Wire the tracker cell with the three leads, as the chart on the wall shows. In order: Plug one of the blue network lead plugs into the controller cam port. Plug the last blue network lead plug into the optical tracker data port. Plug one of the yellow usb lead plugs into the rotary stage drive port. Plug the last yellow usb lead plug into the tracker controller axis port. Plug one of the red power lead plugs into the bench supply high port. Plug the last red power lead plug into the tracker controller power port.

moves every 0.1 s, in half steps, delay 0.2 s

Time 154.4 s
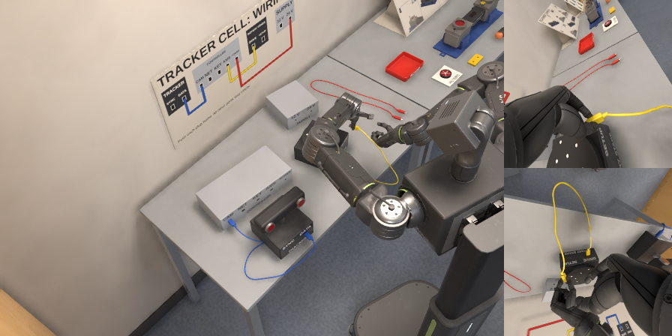C553 R569863555460518590452579463015t513520604i513558605m505536562r491534556l482532550e658817559 L554881578493599486474484405000t514470604i514454606m505463553r492464547l482465543e520809498

R440516545 L481450477472486535500
R472510539498506502500 L481452475478484531500
L483458475483484523500e529468511
R499500512 L489470483489488515500
R500498504
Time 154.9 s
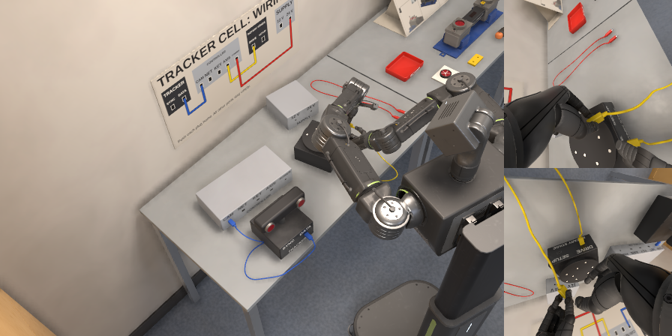C553 R552869560475519595441575469015t513520604i513558605m505536562r491534556l482532550e638823557 L548872575470589466485460409000t514470605i514454606m505463553r492464547l482465543e529801502

Lt501487496i502512496r500499500
Lt500492497i501508497
hold
Lm500500501r500500501
Ll500500501
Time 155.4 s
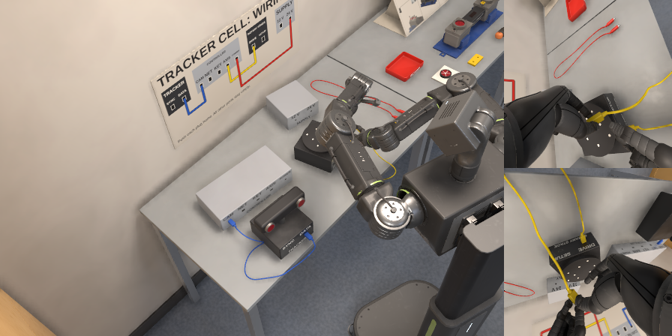C553 R552869562475520595441575469015t513520604i513558605m505536562r491534556l482532550e639823557 L547869573468586461491456410000t514470605i513453606m505463553r492464547l482465543e531799503

hold
hold
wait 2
R500500508500496504500
R501502518498492508500
R500504530497490510500
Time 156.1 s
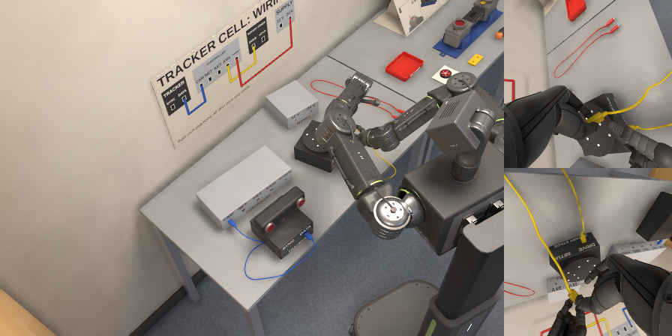C553 R552869562475520595441574469015t513520604i513558605m505536562r491534556l482532550e639823557 L547869573467586461491456410000t514471604i513454606m505463554r492464548l482465544e531799503

R498506536497490510500
R494506538498492508500
R492506532
R493504522
hold
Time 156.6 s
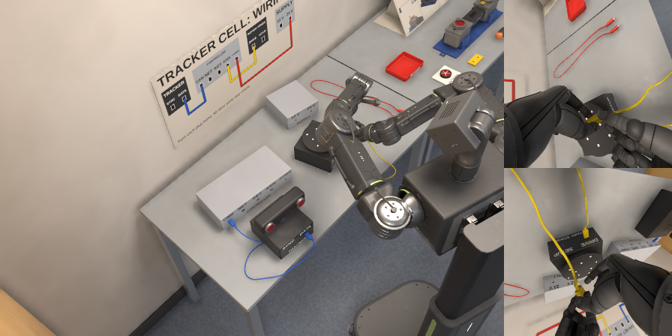C553 R551871568469520593439571465015t513520604i513558605m505536562r491534556l482532550e644824558 L547869573467586461491456410000t514471604i513454606m505463554r492464548l482465544e531799503

hold
L500498496
hold
Lt499491498
Rt500503500i500498500
Rt500505500i500496500
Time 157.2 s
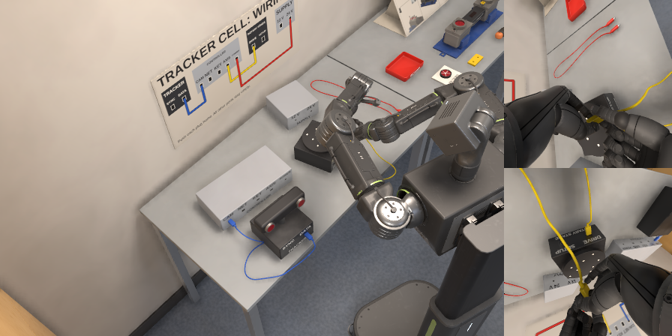C553 R550871571468519593438570464015t513520604i513558605m505536562r491534556l482532550e645824558 L547869573467586461491456410000t514471604i513454606m505463554r492464548l482465544e531799503

Ri500496500
Rt500504500i500495500
Rt500504500i500495500
Rt500504500i500495500
Rt500504500i500501500
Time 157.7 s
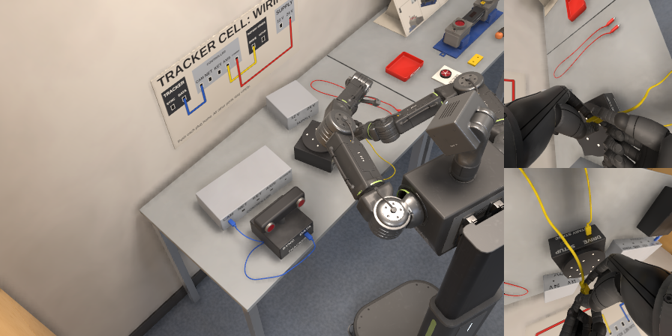C553 R550871571468519593438570464007t513525604i513554606m505536562r491534556l482532550e645824558 L547869573467586461491456410000t513470605i513453606m505463554r492464548l482465544e531799503

Rt500501500i500497499
Rt500505499i501492498m500500499r500500499l500500499 L500500496
Rt500508497i502487496m500500497r500500497l501500498
Rt501510496
Rt501511496i502488496m500500497l501501498
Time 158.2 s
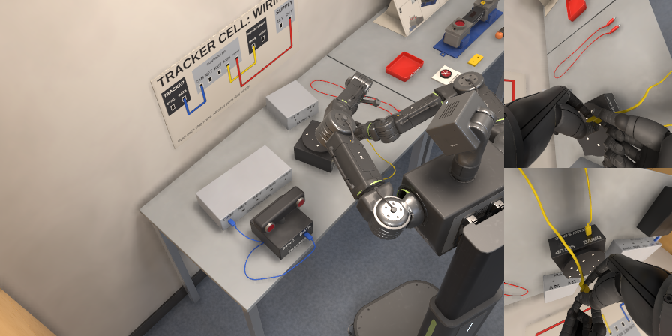C553 R550871571468519593438570464005t513527605i513552606m505536562r491534555l482532550e645824558 L547869573467586461491456410000t513470605i513453606m505463554r492464548l482465544e531799503

Rt501510497m500500497r500500498l501500498
Rr500500498
Rm500500497r500500498l500500498
hold
Rm500500497r500500498l500500498
Rt501512496i502486495r500501498l500501498 Lt500493498i501507498
Rt502518494i503481493 Lt500498499i500502499
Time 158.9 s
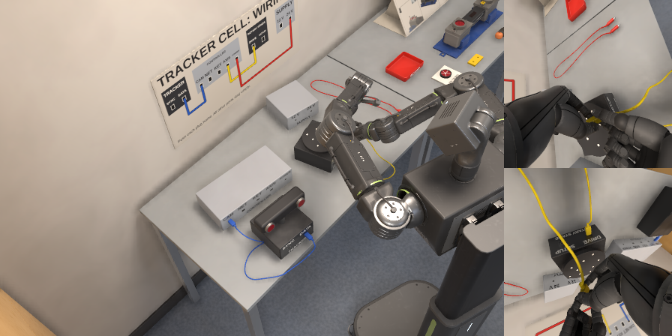C553 R550871571468519593438570464004t512528604i513551605m506537555r492533550l482533545e645824558 L547869573467586461491456410000t513470605i513453606m505463554r492464548l482465544e531799503

Rt503519493i504480492m500501498r500501498 Lt500501500i500499500
Rl500501499 Lt500501500i500499500
Rr500501499 Lt500502500i500498500
Lt500502500i500498500
Lt500505500i499493500m500500501r500501501l500500501
Lt500504500m500502503r500501504l500501503
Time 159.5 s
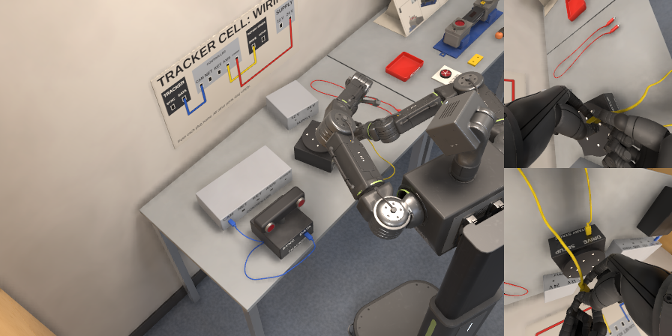C553 R550871571468519593438570464003t512528604i516551606m506537553r492535548l482535543e645824558 L547869573467586461491456410003t513473605i513451606m505463554r492464548l482465544e530799503

Rr500501499 Lm500502504r500500503
Lt500500499m500502504r500500503l501501504
Li500500499m500499505
Rt504518493 Lr500500502l501501502
Lm500499503l500500501
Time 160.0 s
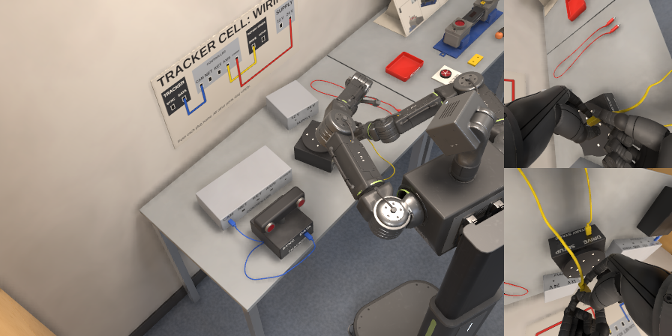C553 R550871571468519593438570464003t512528604i516551606m506538553r492536547l482535543e645824558 L547869573467586461491456410009t513476605i513445606m505465558r492465552l482466548e530799503

Lr500500502l500500501
Lm500500501l500500501
hold
Rt504518493 L500496498r500501501
L500488502
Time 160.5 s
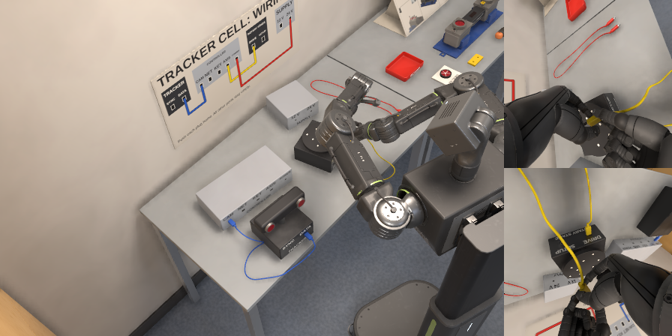C553 R550871571468519593438570464003t513528604i516551606m506538553r492536547l482535543e645824558 L547869573467586461491456410009t513476604i513445605m505464562r492465554l482467550e530799503

L498474508
L499458516r500501501
R500500496 L497444522e516504505
R500506494 L497444520e514512507
R501514490 L499454516e512518507
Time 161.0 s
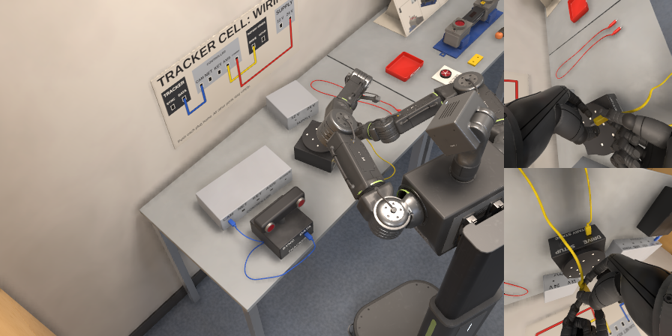C553 R550871571468519593438570464003t515528604i516551606m506538553r492536547l482535543e645824558 L547865575468586461491456410009t513476604i513445605m505464562r492466555l482467550e531798503

R501514490 L498470508
hold
hold
Rt504518493
hold
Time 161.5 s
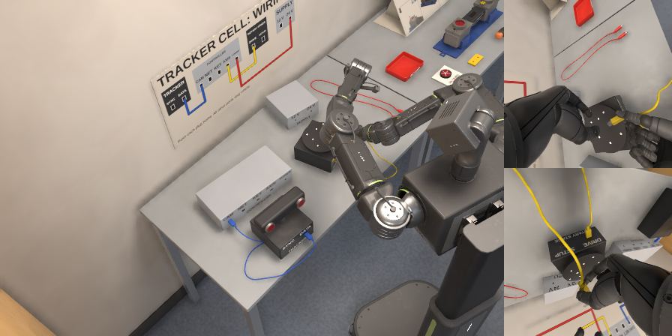C553 R550873569468519593438570464003t515528604i516551606m506538553r492536547l482535543e644825558 L546858578468586461491456410009t513476604i513445605m505464562r492466556l482467550e533800504

hold
hold
hold
B502503504
B506513515
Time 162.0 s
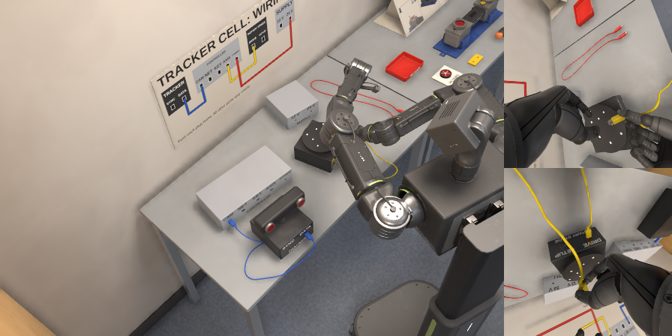C553 R550873569468519593438570464004t518528604i516551606m506538553r492536547l482535543e644825558 L546858578467586461491456410009t513476604i513445605m505464562r492466556l482467550e533800504

B512526530
B518539544
Rt500518493i501480491 B522548555
B524553560
B523553560
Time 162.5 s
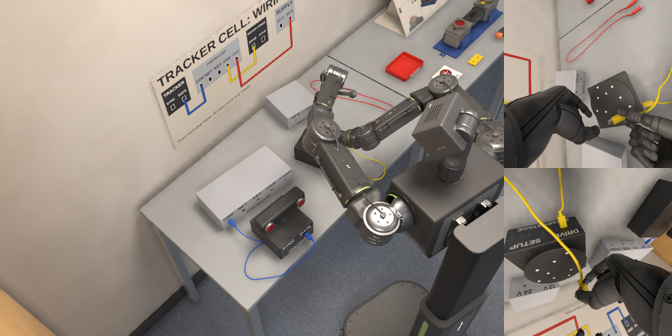C553 R524873561459519589442570458004t518528604i516551606m506538553r492536547l482535543e623825559 L519857570471586458501456410009t513476604i513445605m505464562r492466556l482467550e517800496

Rt499518493i503482493 B521548555
B518540546
B513528533
B506514516
Rt498518493i504481492
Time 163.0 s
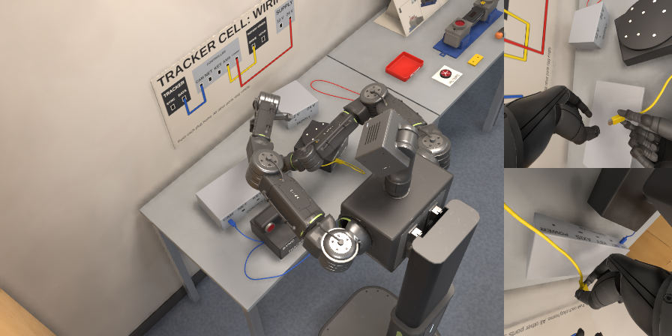C553 R474873537442519579452571448003t518528604i513551605m506537553r492536547l482535543e571825555 L467858544481586454518457412009t513476604i513445605m505464562r492466556l482467550e479799471

hold
L508498502
Ri495479490
Rt507517494i493480490
Rt511516494
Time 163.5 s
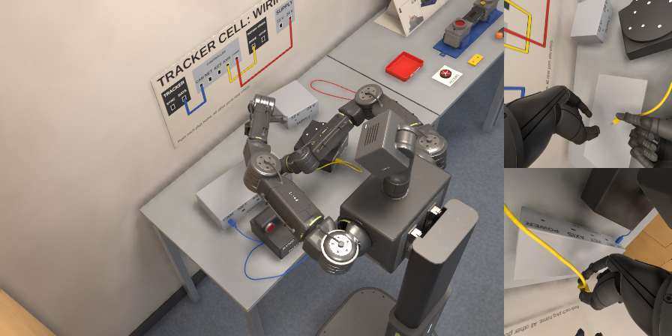C553 R472873535441519578452570447000t510530603i524548605m506537553r492536547l482535543e564825553 L466857543481586453520456412009t513476604i513445605m505464562r492466556l482467550e475800468

Ri498480491
Ri502482493
Rt502520492
Ri500481492
Ri497479490
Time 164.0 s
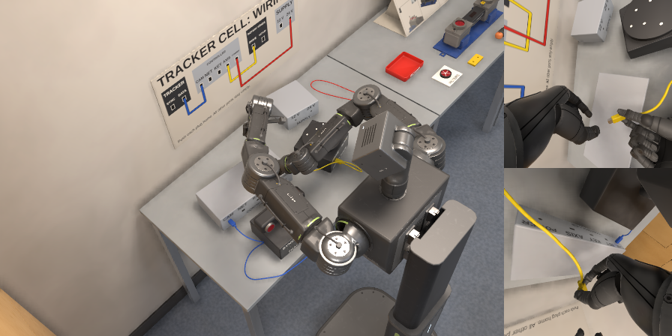C553 R471873535441519578453570447004t518527604i520550606m506537553r492536547l482535543e564825553 L465858542481586453520456412009t513476604i513445605m505464562r492466556l482467550e475800468

Rt502519493i499480491
Rt500519493i503482493
hold
R502498496498500500500 L500500496502502500500t500497500i500502500
R504500494492504498500 L496502492506504496500i500503500
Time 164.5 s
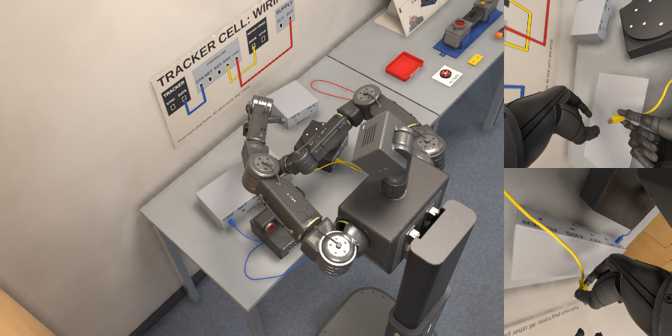C553 R471873535441519578453570447003t518529604i513551606m506537553r492536547l482535543e564825553 L464858542481586453520456412009t513476604i513445605m505464562r492466556l482467550e475800468

R505500490482508499500t498517494i504481492 L487506487512510491500t499497500i500504500
R509502484472512497500 L479514479519516485500t499497500i500504500
R511504479462516498500 L470520469525522483500t499497500i500504500
R511504477456520496500t500518493i497479490 L466528464531526480500t500497500i500504500
R511504475454522496500t505518493i494479490 L464532460535526480500t500497500i500504500
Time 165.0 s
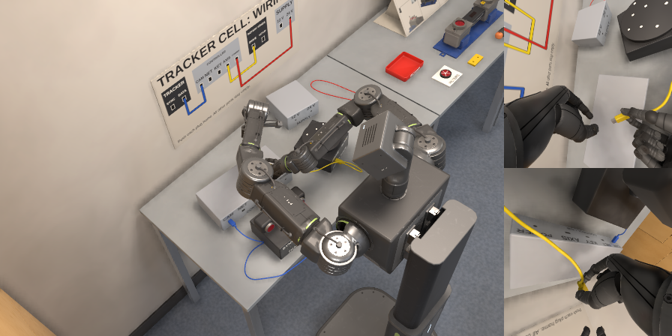C553 R472874534444528578451565442003t514528604i522550606m506537553r492536547l482535543e564826553 L462859541483590460512461409003t512472604i513449605m505464562r492466556l482467550e471800464

R511504475452522498500t508518493i496479490 L464536456539524482500t500497500i500504500
R513506475452522498500t508519493i501481492 L466542454541522484500t500497500i500504500
R513508477452522498500 L468544454541520484500t500497500i500504500
R513510479452522498500 L468546454543518486500t500497501i500504500e455558404
R513514479452522498500t503520492i493480490 L470546455545516486500t500496500e465562404
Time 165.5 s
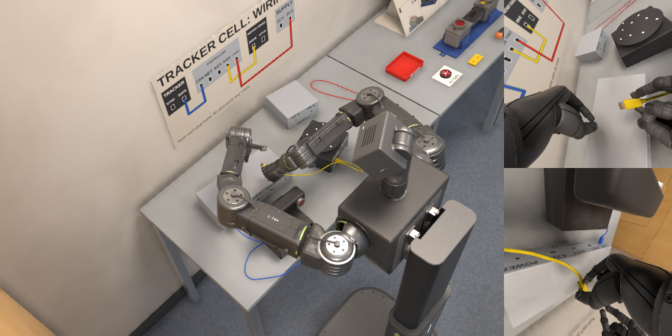C553 R475876528457556571441543431003t516527605i524549605m506537553r492536547l482535543e567829554 L455868533490599489491488401000t512467604i514455606m505464562r492466556l482467550e454809442

R513518481452522498500t507520492i492480490 L472548457545512488500t500498500
R513520481454522498500 L476546459547510488500t501494498i501506498m500500499r500500499
R513526483454522498500t509519492i499480491 L480546463547506488500m500500498r500500498l500500498
R513532485454524498500t503520492i503484493 L484542469547502488500r500500497
R513536487454524498500t498520493i503485494 L487542473545498488500t501495499i501503499m500500498
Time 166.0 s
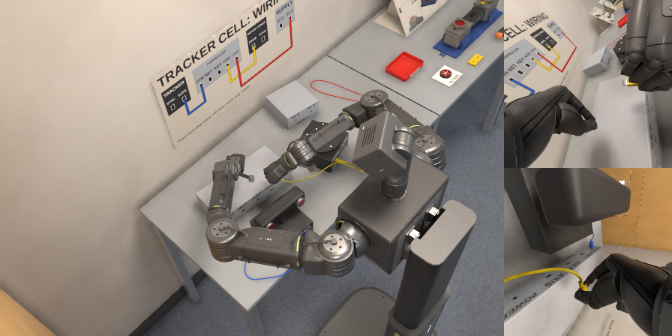C553 R477880525467575557432523430004t520527605i513549605m506537553r492536547l482535543e569832554 L450876527499599517482517403000t512467605i514458605m505464562r492466555l482467550e449819426

R515546489454524498500t495519493i503484493 L489548481541496488500m500500499
R514552491458520498500 L493558484533496488500t500495499i500502500
R512560493470514500500t494517493i502481492 L495562490522496493500t500497499i499500500m500500501r500500501l500500501
R508562496482510501500 L500558494t500495498i500502499m500500502
R506558498 L502540498t501494498i501505498m500500501
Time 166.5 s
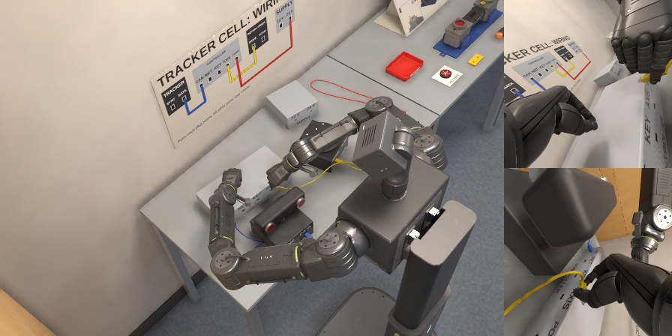C553 R480889522476590536422504438003t520529604i515551606m506537553r492536547l482535543e574839553 L447886524506590544485544411000t512467605i514457605m505464559r492466553l482467548e451837414

R504552498 Lt501494498m500500499r500499499l500500499
R504546498t501519493 Lm500500498r500499498
R502542498 Lm500500498l501499498
R502540498e494512492 Lm500500498r500500498
R502536500t504519493i500480491
